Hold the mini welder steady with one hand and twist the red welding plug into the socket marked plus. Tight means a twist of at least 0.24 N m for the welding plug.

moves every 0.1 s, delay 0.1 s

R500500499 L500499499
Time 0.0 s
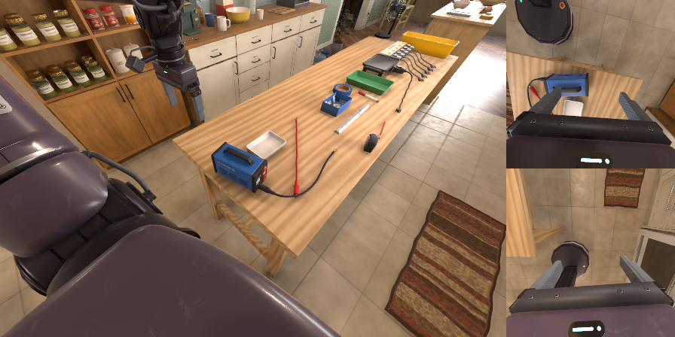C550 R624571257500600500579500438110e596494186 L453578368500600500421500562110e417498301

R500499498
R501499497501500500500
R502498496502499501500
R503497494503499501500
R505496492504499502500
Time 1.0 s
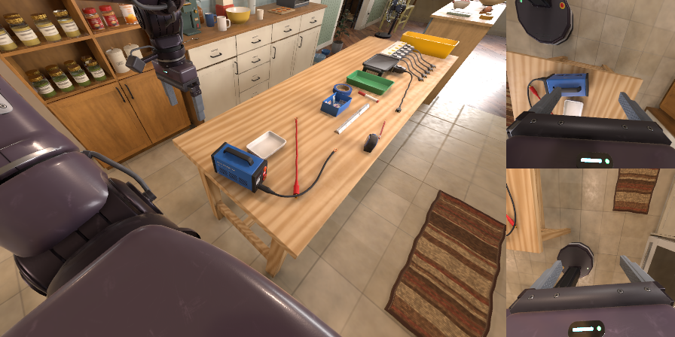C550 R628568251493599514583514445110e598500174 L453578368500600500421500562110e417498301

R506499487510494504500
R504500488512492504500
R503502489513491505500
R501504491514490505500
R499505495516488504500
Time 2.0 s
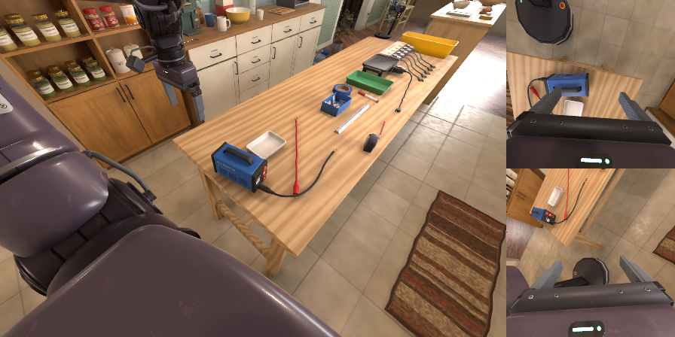C550 R627573249463575554590544502110e604531153 L453578368500600500421500562110e417498301

R477503526524479500500e514545510
R472500530525477499500e515543517
R468499534526477498500e516543523
R470500539525479500500e516539532
R473505545523482502500e517536540
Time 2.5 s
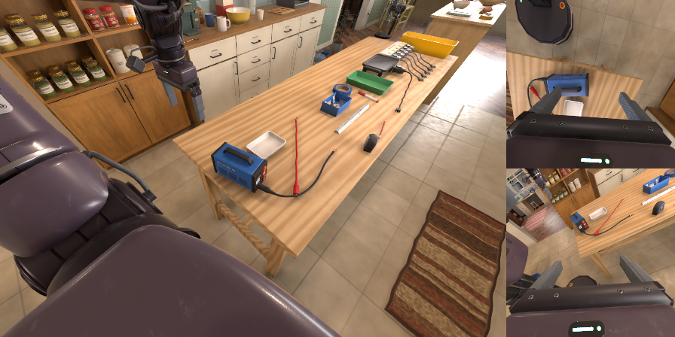C550 R612574267435544562575527560110e614559164 L453578368500600500421500562110e417498301

R472508550521484503500e515531545
R468509552519484503500e513524550
R463506553519484501500e511517554
R458503554519484498500e508510558
R453502552519484496500e505503559
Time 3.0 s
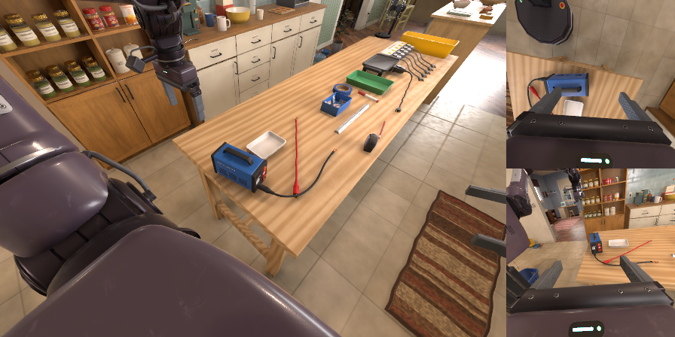C550 R593578296415520549550500587110e620571191 L452578368500600500421500562110e417498301

R448502549518484494500e502496560
R446503545517484491500e498489561
R445505540517484489500e494484560
R446507535516484488500e490478557
R449509530515484486500e485473554
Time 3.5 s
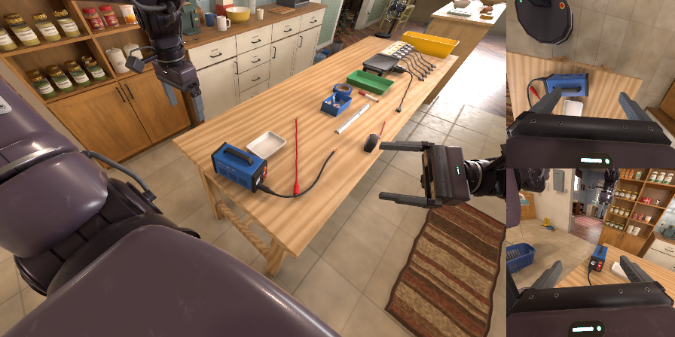C550 R563581320406523525516465592110e617564223 L452578367500600500421500562110e417498300

R453511525515484484500e481470551
R458513521515485483500e478468544
R465515518515486482500e476468538
R473515516515486481500e472467535
R479515514514486481500e470468532
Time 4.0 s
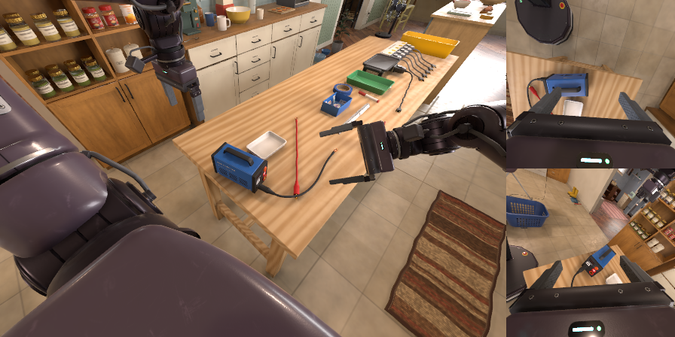C550 R543588331411545509478443579110e608550243 L453578367500600500421500562110e417498300

R485513513513486480500e468467528
R491512513513486480500e467469524
R497509513513487481500
R501506512512488482500
R504503511511488482500
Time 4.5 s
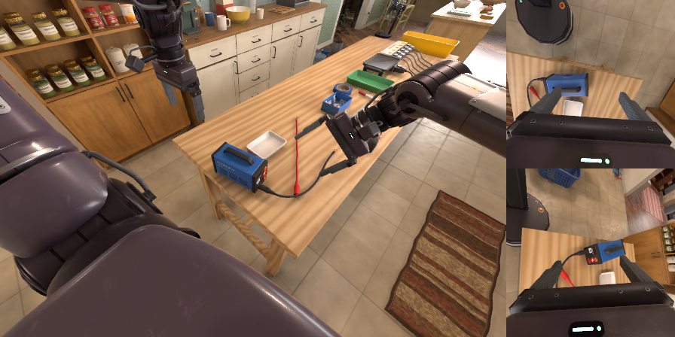C550 R538595340434575502435442550110e589530258 L453578367500600500421500562110e417498300

R506501511510488483500
R507499511509489484500
R508496510508491486500
R509495509507492487500
R508494507506493488500
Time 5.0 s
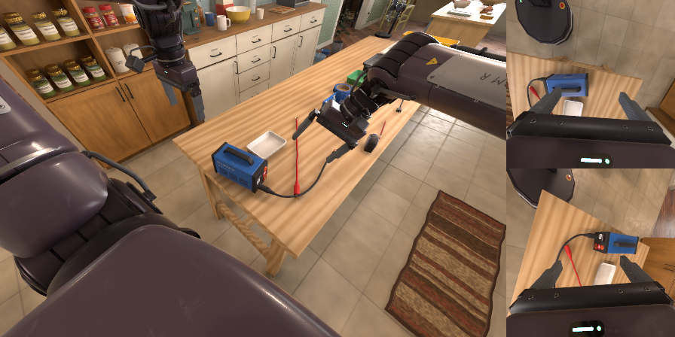C550 R542594347458591505413458526110e575521262 L453578367500600500421500562110e417498300

R507494506505494490500
R506495505504495493500
R504496503503496495500
R503497501502498496500
R501498499501499498500
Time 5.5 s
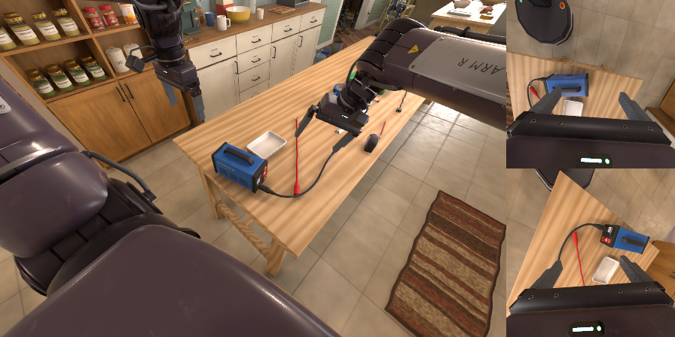C550 R544592351470595508406469515110e568518262 L453578367500600500421500562110e417498300

hold
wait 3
R500499497
R500499496
R501498496
hold
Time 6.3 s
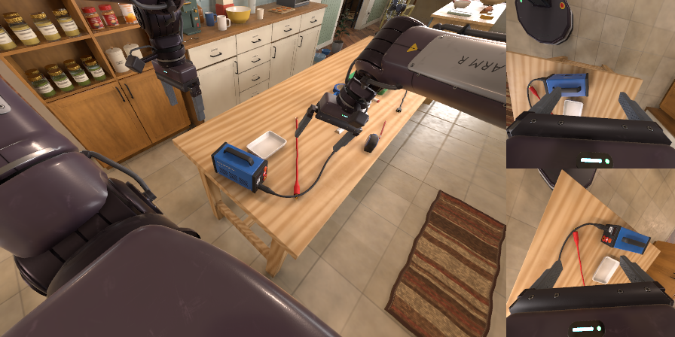C550 R544592350470595508406469515110e569517262 L453578367500600500421500562110e417498300

hold
hold
R499500498500500500460 L503497500500507500500
R499500498501500500460 L507496502500516500500
R500500498501500500460 L510494504501524500500
L512493505501529500500
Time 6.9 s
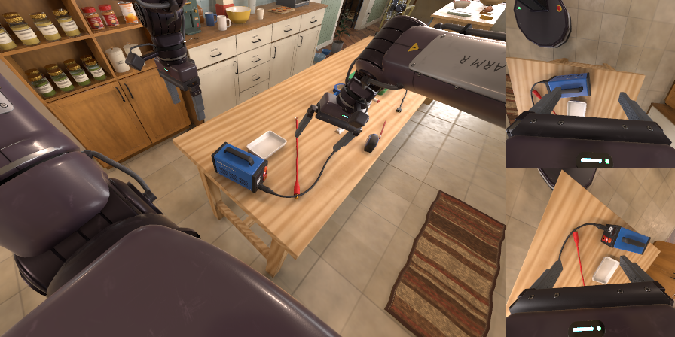C550 R544592350470595508406469515109e569517262 L454578368500600500429500570110e419497300

R500499497500500500460 L513492506500531500500e517494508
R500499498500500500465 L513492506500531500500e515497511
L513493506500531500500e515497509
R499500498 L513493506500531500500e513499510
L513492506501532500500e514498509
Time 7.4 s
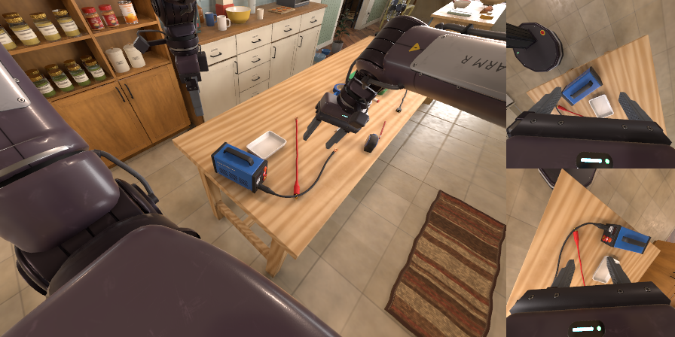C550 R544592350470595509406469515046e569517262 L462574372500600500485500599110e428493304

L513492505501532500500e514498509
L513492505500531500500e515499509
L513493506500530500500e517498508
L512494506500524500500e516499508
L510494504500517500500e511501509
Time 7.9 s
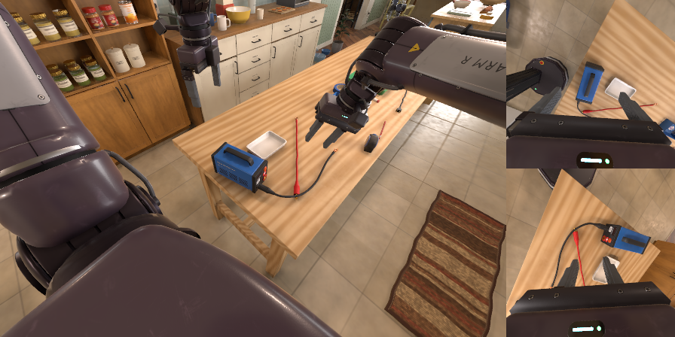C550 R544592350470595509406469515045e569517262 L469570377500600500543500590110e435492307

L506496501500509500500e506502507
Le503502504
hold
hold
hold
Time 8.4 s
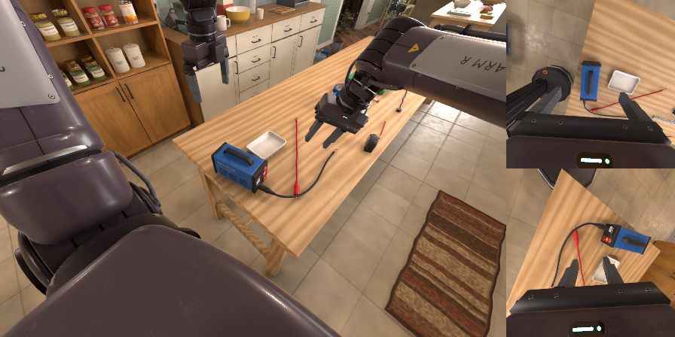C550 R544592350470595509406469515045e569517262 L471569378500600500553500585110e436493308

hold
L500498497
hold
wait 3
R500501498 L500500498
R500504498e496507502 L500504498e502506502
